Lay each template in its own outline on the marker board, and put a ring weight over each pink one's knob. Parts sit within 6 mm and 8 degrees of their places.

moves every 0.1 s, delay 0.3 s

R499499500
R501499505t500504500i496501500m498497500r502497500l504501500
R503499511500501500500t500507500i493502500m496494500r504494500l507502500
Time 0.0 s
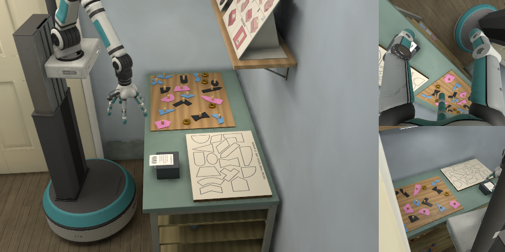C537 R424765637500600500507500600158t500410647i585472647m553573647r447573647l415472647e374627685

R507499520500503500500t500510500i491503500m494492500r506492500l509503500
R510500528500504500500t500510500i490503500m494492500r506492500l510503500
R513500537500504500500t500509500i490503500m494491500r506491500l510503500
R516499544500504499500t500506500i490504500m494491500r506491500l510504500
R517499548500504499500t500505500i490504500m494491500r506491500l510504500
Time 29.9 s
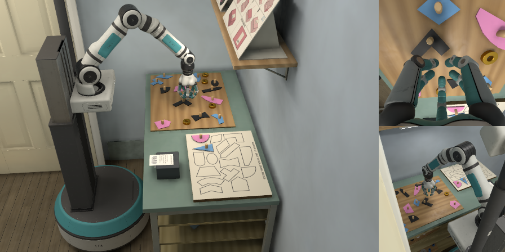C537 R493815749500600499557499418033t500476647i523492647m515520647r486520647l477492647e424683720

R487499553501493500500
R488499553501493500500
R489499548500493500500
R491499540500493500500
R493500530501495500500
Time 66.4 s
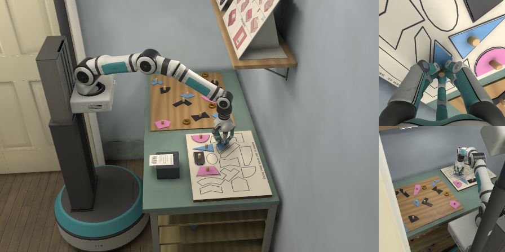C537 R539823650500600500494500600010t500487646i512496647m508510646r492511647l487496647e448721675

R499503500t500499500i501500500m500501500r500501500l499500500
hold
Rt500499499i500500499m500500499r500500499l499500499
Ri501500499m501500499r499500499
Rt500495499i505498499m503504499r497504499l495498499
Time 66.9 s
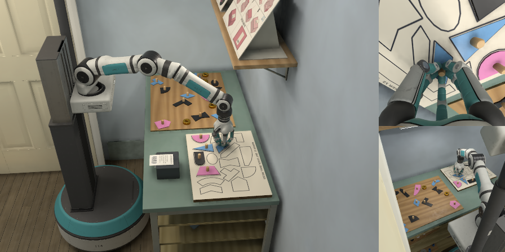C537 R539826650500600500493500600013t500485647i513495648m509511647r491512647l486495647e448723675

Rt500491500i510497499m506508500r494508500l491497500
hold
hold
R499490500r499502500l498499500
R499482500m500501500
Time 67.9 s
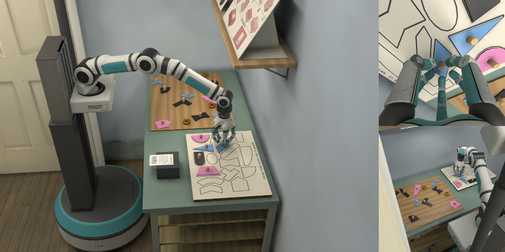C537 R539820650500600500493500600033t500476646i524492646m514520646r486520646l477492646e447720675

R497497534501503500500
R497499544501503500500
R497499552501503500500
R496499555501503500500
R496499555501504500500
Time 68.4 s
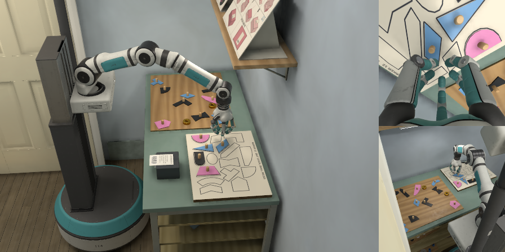C537 R538815663500600501497499600033t500476646i523492646m514520646r486520646l477492646e446713680

R496499555502504500500
R496499555502503500500
R497499555502503500500
R496499555501503500500
R496499554501503500500
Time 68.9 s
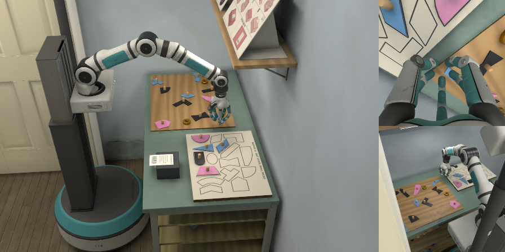C537 R537815692500600503503497600033t500476646i523492646m514520646r486520646l477492646e445707693

R496499554502503500500
R497499554502503500500
R497499554502503500500
R496499554502504500500
R496499554501504500500
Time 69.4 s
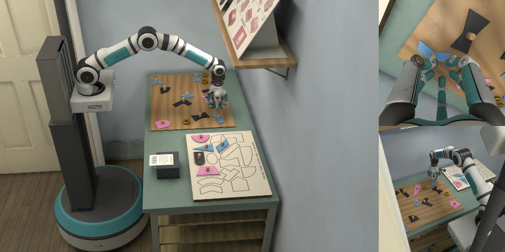C537 R535815722500600505509495599033t500476646i523492646m514520646r486520646l477492646e444706707

R497498554501503500500
R497499554502503500500
R496499554502503500500
R496499554502503500500
R496499554502503500500
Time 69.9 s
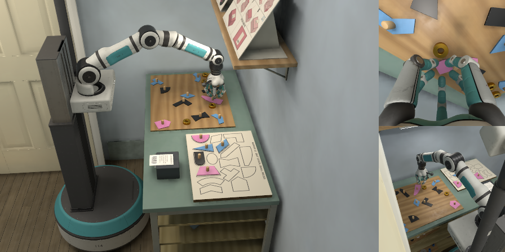C537 R534815752500600507515493599033t500476646i523492646m514520646r486520646l477492646e444710720

R496499552502503500500
R497499546501503500500
R497499538501503500500
R498501528502503500500
R498502519
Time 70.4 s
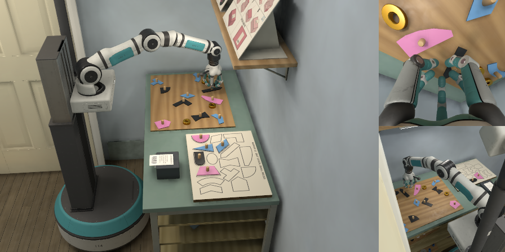C537 R532815781500600509521491597033t500476646i523492646m514520646r486520646l477492646e443720733

R498502509
hold
hold
hold
hold
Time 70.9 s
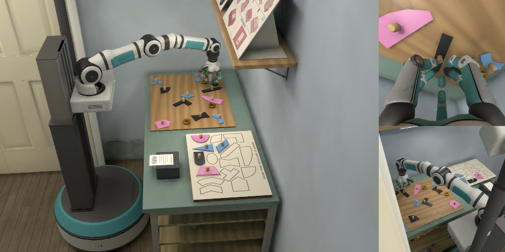C537 R532816793500599510524490597033t500476646i523492646m514520646r486520646l477492646e443731740

hold
R499498498
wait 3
R499508497
R499517497t500501500i499501500m500499500r501499500l501501500
R498523498t500505500i496502500m498497500r503496500l504502500
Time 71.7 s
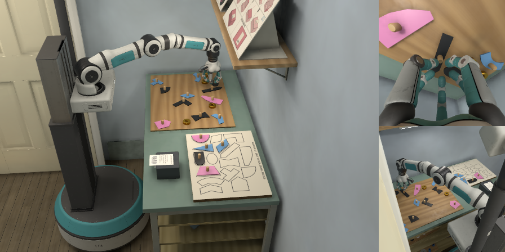C537 R532816793500599510524490596033t500476646i523492646m514520646r486520646l477492646e443731739

R498523499
R498518499t500505500i495501500m497497500r503496500l504501500
R499511499t500505500i495501500m497496500r503496500l505501500
Rt500505500i495501500r503496500l505501500
R499500498t500505500i495502500m497496500r503496500l505502500
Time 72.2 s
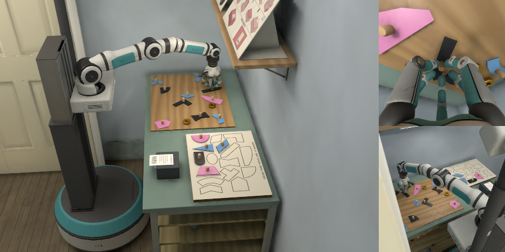C537 R532825792500599510524490597027t500479646i521494647m513518646r487517647l479493647e444736740

Rt500505500i495502500m497496500r503496500l505502500
Rt500505500i495502500m497496500r503495500l505502500
Rt500500499i499500500m500499500r500499500l505502500
Rt500502499i497501498m499498499r502497498l502501499
R498498499t500514492i481506487m489484488r512483487l518506488
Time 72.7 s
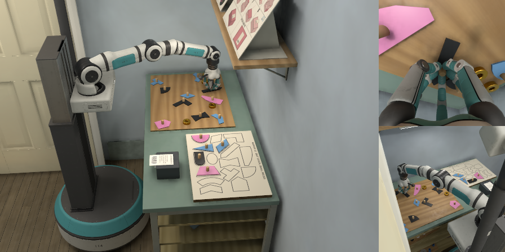C537 R532829792500599510524490597015t500486647i515495647m510514647r491513647l485495647e444738740

R498489499t500523485i469510475m481474476r520473475l529509476
R499477499500501500500t500519488i473509480m483477481r517477480l525508481
R500470494500504500500t500516490i476508484m485480484r515480483l522507484
R499471487499507500500t500515491i478507486m486482486r514481485l520506486
R500475480499512501500t500514492i479507487m487483487r514482486l519506487
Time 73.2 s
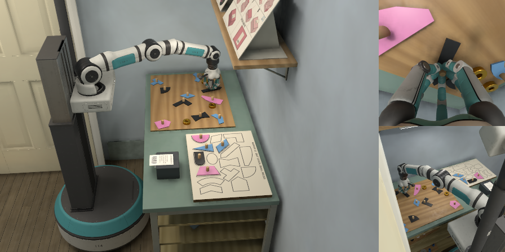C537 R532827792500599510524490597011t500488646i513496646m509512646r492511647l489496646e444737740

R501482475499515502500i480507487r513483487l518506488
R502490468499518502500t500513492m488484488
R502496463499519501500i481506487r513484487l517506488
R503498460499519501500
R503498460499518501500
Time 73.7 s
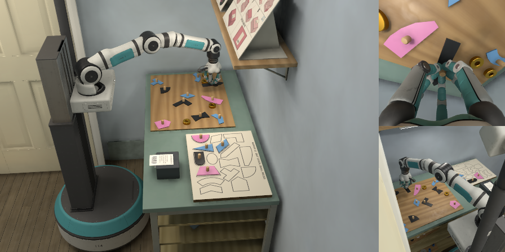C537 R532814785501600509540491591011t500488646i513496647m509512646r492511647l489496646e443724736

R503498460498518501500
R502499460498519501500
R503499460499519501500t500512493i482506489m488485489r513485488l517505489
R503499460499519501500
R503498461499519500500
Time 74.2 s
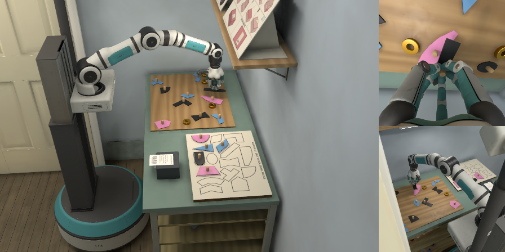C537 R534814765501600506569494572011t500488646i512496646m509512646r492511647l488496646e444715727

R503498461499518500500
R503498460498518500500
R503499460498519501500
R503499461499519500500
R502499461499519500500
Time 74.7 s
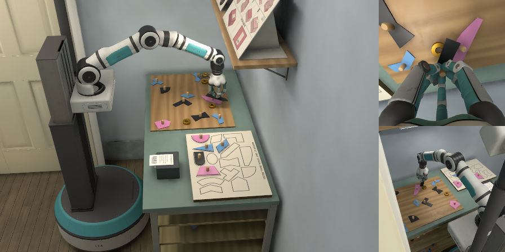C537 R537813744502600504590496544011t500488646i513496647m509512646r492511647l489496646e444709718

R502499461499519500500
R503499461499518500500
R503499460499518500500
R503498460499519499500
R503498461499519499500
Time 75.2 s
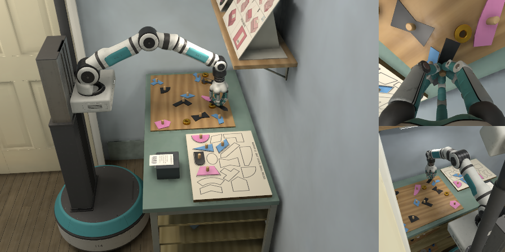C537 R538814723502600501599498510011t500488646i513496647m509512646r492511647l489496646e445708709

R503499461499519499500
R503500460499519499500
R503499460499519499500
R503498461499518499500
R503499461499518499500
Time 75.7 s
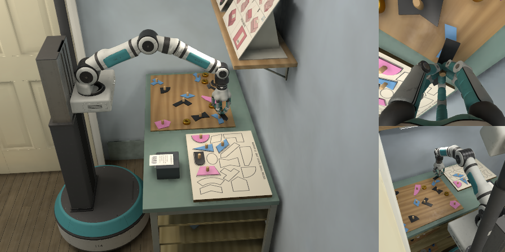C537 R541813702503600498597497475011t500488646i513496647m509512646r492511647l489496646e446708700

R503499461499519499500
R502499461499519499500
R502499461499519499500
R503499461499519499500
R503499461499518498500
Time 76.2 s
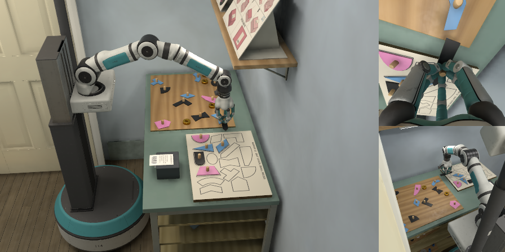C537 R543813681504600496582495443011t500488646i513496647m509512646r492511647l489496646e447711691

R503499461499518498500
R503499461499519498500
R503499463499519498500
R502502467499518498500
R501506472499516498500
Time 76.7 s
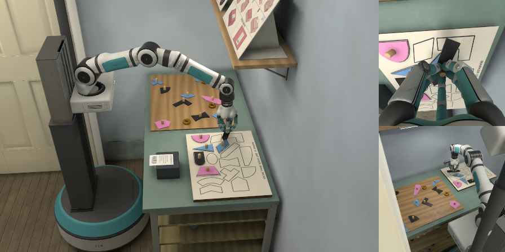C537 R545813659504600493557492419011t500488646i513496647m509512646r492511647l489496646e448716682

R501511480499513498500
R500515486500510499500
R500516493500505499500
R499514498
R499507500t501512493i482507488r514486488l516505489
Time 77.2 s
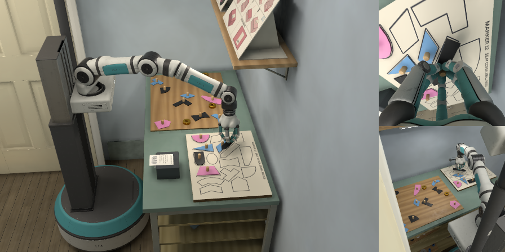C537 R546816643504599490529490405011t500488646i513496647m509512646r492511647l489496646e449725675

hold
hold
hold
hold
R498499501
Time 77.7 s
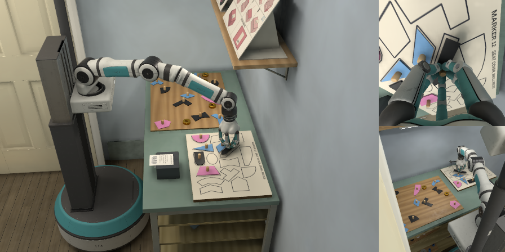C537 R547822641505599490525489404011t500488646i513496647m509512646r492511647l489496646e450730674

R498499502
hold
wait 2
R500505501
R501511502500499500500t501509495i486505492m490488492r511489492l512504493
R500511502t500503499i495502498m497496498r504496498l504501498
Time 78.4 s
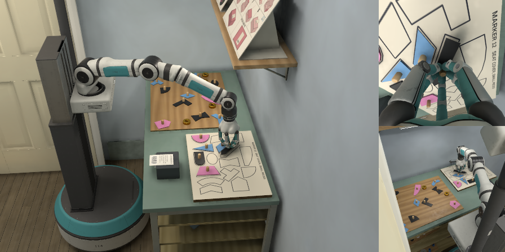C537 R547822642505599490525489404011t500488646i513496647m509512646r492511647l489496646e450729674

R499505501t500499500i501500500m501500500r500501500l499500500
R498501500
Rt500499499m500500499r500500499
Ri500500499m500500499r500500499l499500499
Rt500497499i502499499m501502499r498502499l497499499
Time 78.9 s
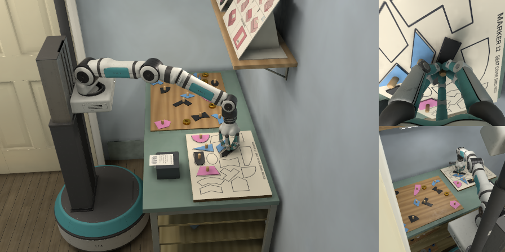C537 R547826642505599490526489404013t500487647i514496647m510513647r492512648l487496647e450733675

Rt500492500i506498499m503506499r496505499l493497500
Rt500489501i511496500m506509500r493508500l490497501
Rt500492501i508497500m504506500r495506500
Ri504498501m502502501
R499498500r500501500
R499492500
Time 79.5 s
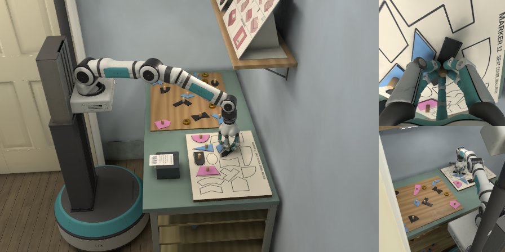C537 R547827642505599490526489404026t500480646i519494646m513518646r488517646l482494646e450733675

R499484500
R499478500
R499476501
R498480507
R497485515500500501500
